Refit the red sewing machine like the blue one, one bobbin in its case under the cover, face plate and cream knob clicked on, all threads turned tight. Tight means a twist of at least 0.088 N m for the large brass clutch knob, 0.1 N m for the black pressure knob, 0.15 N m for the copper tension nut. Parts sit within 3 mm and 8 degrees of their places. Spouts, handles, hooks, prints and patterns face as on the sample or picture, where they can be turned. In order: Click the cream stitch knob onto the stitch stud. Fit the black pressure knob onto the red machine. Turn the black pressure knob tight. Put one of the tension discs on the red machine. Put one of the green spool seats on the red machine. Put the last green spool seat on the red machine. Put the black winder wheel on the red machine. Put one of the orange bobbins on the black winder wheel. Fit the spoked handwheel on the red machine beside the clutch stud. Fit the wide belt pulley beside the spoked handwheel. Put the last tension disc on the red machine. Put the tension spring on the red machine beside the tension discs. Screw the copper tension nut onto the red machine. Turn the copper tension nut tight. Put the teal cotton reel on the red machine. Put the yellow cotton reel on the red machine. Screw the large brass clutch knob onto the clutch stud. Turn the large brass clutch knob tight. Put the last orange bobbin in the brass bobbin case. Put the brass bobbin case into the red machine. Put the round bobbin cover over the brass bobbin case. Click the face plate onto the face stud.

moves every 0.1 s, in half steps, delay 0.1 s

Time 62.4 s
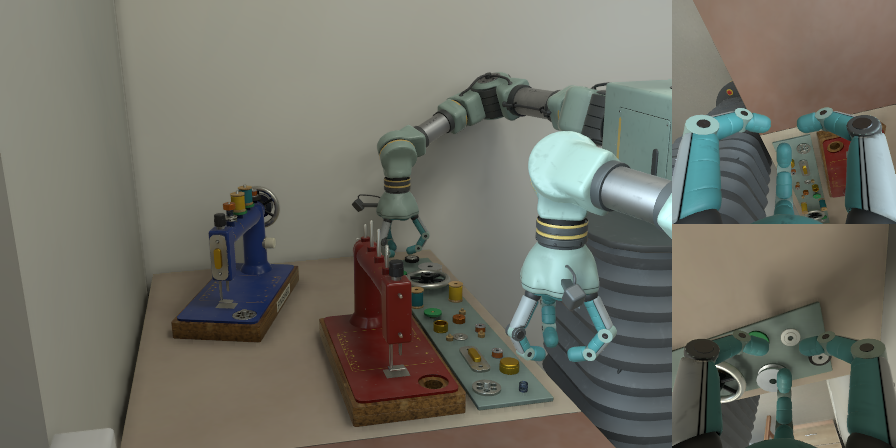C516 R533639654500600500564500577037t500473633i523513633m477514632e593553680 L563606461500600500408500462033t500524633i521488632m479488632e605553404

R503514500
hold
hold
hold
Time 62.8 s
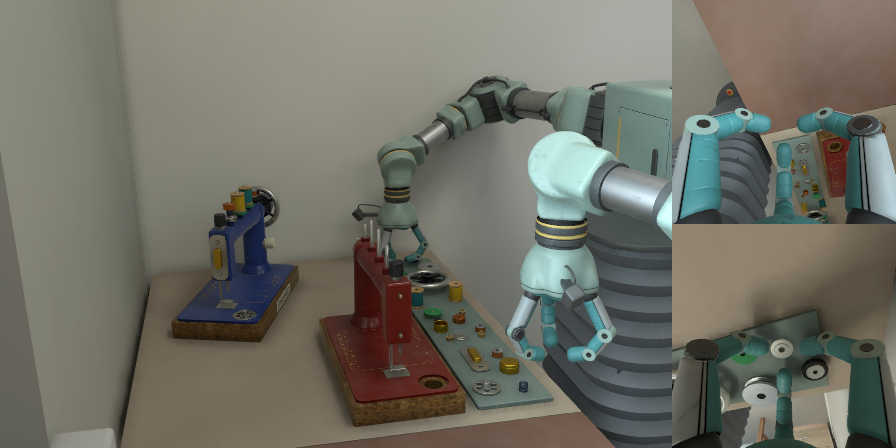C516 R533643656500600500562500579037t500473633i523513633m477514632e592554680 L562606461500600500408500462033t500524633i521488632m479488632e605553404

hold
hold
R500496497
R501496496
hold
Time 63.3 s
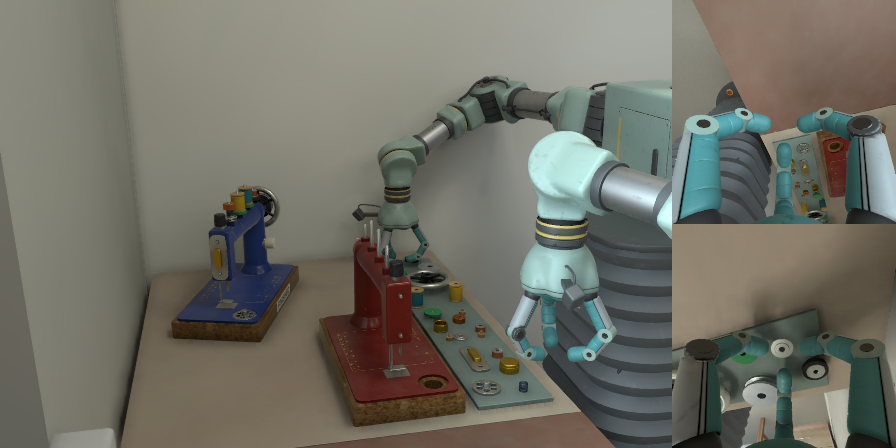C516 R533643656500600500562500578037t500473633i523513633m477514632e592554680 L563606461500600500408500462033t500524633i521488632m479488632e605553404

hold
hold
R503506500500498500500
R503516500
R503520500
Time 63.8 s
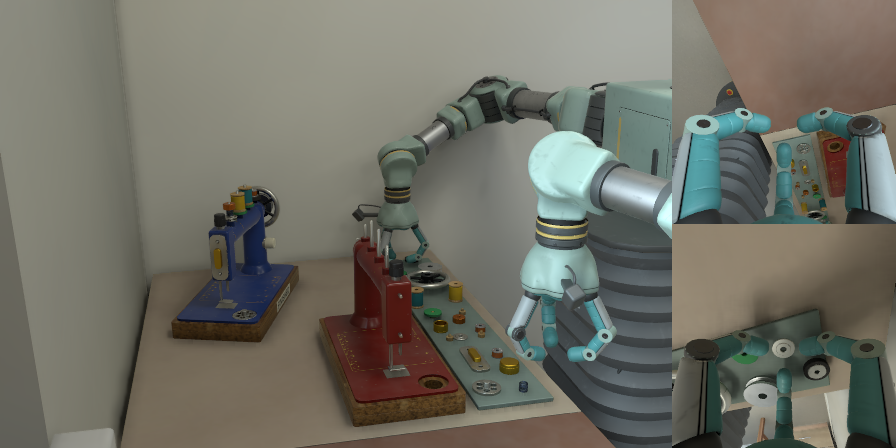C516 R533644655500600500562500579037t500473633i523513633m477514632e592554680 L563606461500600500408500462033t500524633i521488632m479488632e605553404

R501516499t500504500i496498500m503498500
R501508499t500505500i495497500m504497500
hold
R503502500t500503500i496497500m504497500
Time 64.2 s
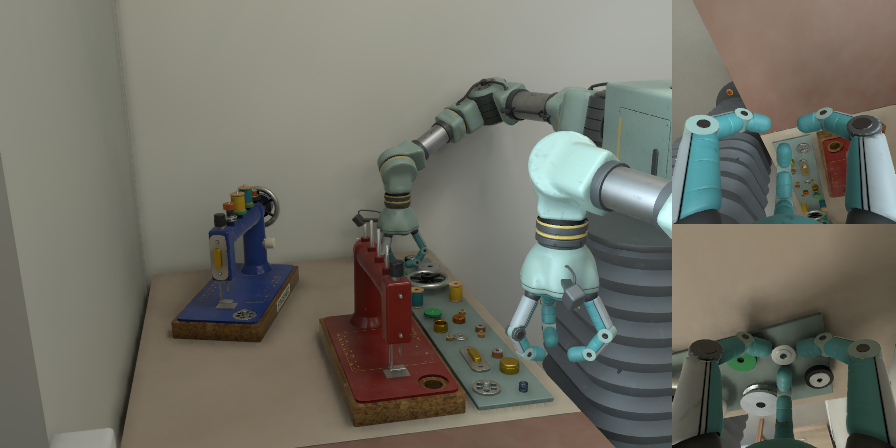C516 R533646655500600500561500579030t500477632i519512632m480512632e591555679 L563606461500600500408500462033t500524633i521488632m479488632e605553404

Rt500503500i496497500m504498500
Ri496498500m504498500
Rt500498500i500500501m501499500
Rt500501499i496498498m504498498
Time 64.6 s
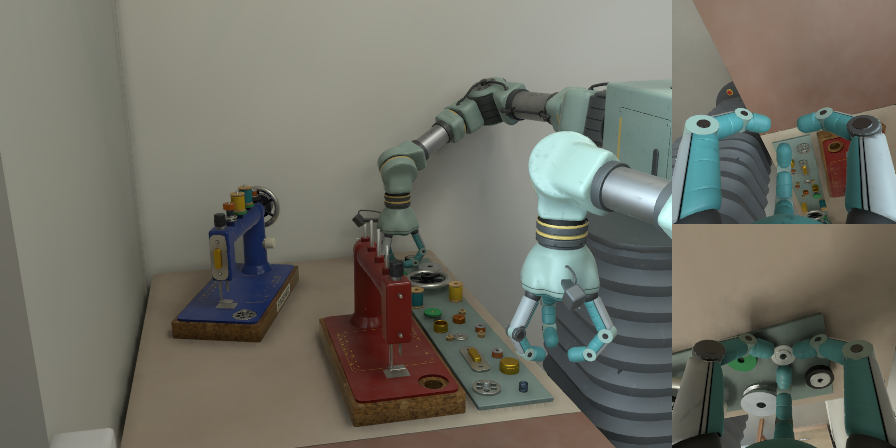C516 R533646655500600500561500579024t500480632i516510632m483510632e591555679 L563606461500600500408500462033t500524633i521488632m479488632e605553404

R503500500
R503498500t500504499i495497498m504498498
R503492500i496498498
R503482500
